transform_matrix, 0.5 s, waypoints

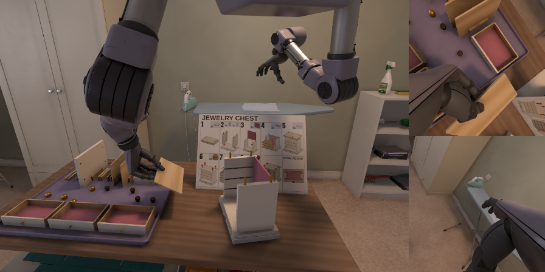R 448 -299 1190, 10 -6 -99, 99 8 10, 96, tips 15 -37 107, 29 132 104, 5 133 105, -19 133 102, -45 125 81. L 210 276 949, -19 -80 -56, -41 -46 79, 0, tips 15 -40 123, 21 -54 126, 5 -51 124, -11 -48 122, -28 -49 110. Base. Camera -503 349 1329, 89 -29 -35, -32 -95 -2
right matrix: -0.069 0.992 0.101 0.448 0.995 0.075 -0.060 -0.299 -0.067 0.097 -0.993 1.190; gripper: 0.096; thumb: 0.015 -0.037 0.107; index: 0.029 0.132 0.104; middle: 0.005 0.133 0.105; ring: -0.019 0.133 0.102; little: -0.045 0.125 0.081
left matrix: 0.892 -0.413 -0.186 0.210 -0.379 -0.458 -0.804 0.276 0.247 0.788 -0.565 0.949; gripper: 0.000; thumb: 0.015 -0.040 0.123; index: 0.021 -0.054 0.126; middle: 0.005 -0.051 0.124; ring: -0.011 -0.048 0.122; little: -0.028 -0.049 0.110
base: 0.000 0.000 0.000

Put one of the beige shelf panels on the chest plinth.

right matrix: -0.069 0.992 0.102 0.448 0.995 0.075 -0.061 -0.300 -0.068 0.097 -0.993 1.189; thumb: 0.015 -0.038 0.106; little: -0.046 0.126 0.081
left matrix: 0.937 -0.300 -0.181 0.103 -0.241 -0.176 -0.954 0.233 0.254 0.938 -0.237 0.902; thumb: 0.018 -0.067 0.110; index: 0.019 -0.035 0.117; middle: 0.005 -0.044 0.121; ring: -0.011 -0.043 0.119; little: -0.029 -0.049 0.110
